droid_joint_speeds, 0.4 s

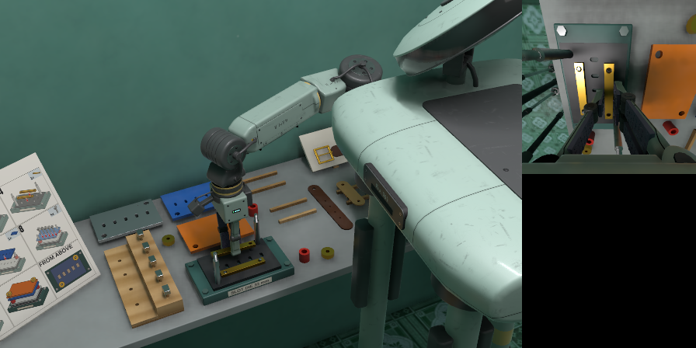R joints 11 105 -84 127 -74 86 19, 445 307 844, 0 0 -100, 99 13 0, 13. Torso joints 594. Base. Camera -632 519 1774, 80 -21 -57, -29 -96 -5

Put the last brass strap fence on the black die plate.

[-0.01, -0.02, -0.06, 0.00, -0.04, -0.02, 0.00, 0.95, 0.000, 0.000, 0.000, 0.000]
